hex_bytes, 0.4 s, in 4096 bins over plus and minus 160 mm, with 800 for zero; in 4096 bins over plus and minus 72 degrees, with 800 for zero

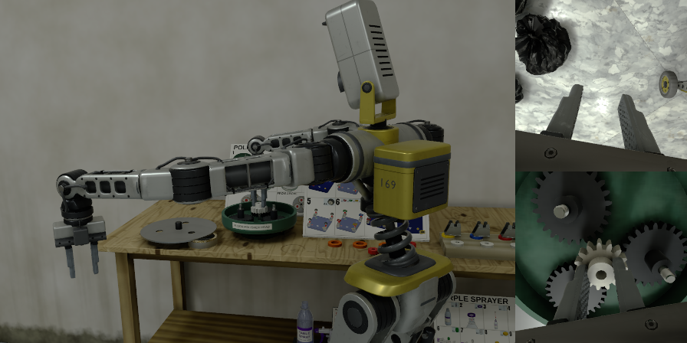R -10 483 1701, 0 100 1, 89 1 -46, 26. L -424 463 1098, 0 100 0, 91 0 40, 40. Base. Camera 594, -1 21 98, 100 3 0

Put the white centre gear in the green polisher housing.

8087FC84D800800800FFF800800800800800800A27800800800
